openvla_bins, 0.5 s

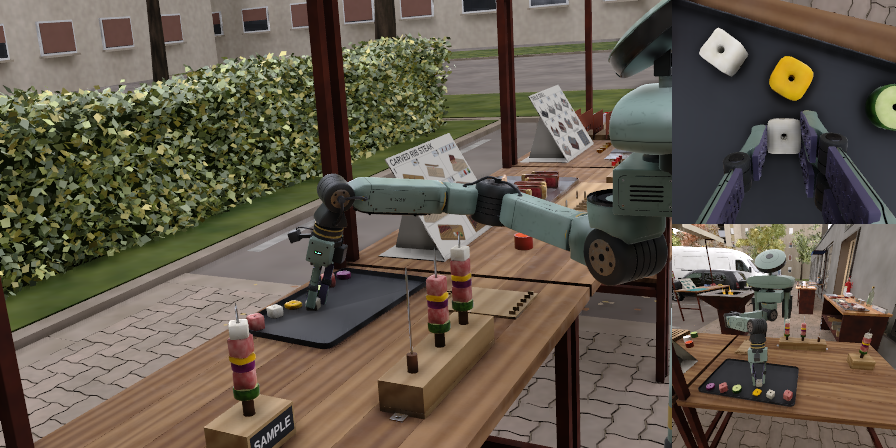R -48 162 1776, -19 92 33, 31 -26 91, 27. Base. Camera 1437, -9 -97 -24

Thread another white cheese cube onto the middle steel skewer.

141 78 86 126 102 122 1 128 128 128
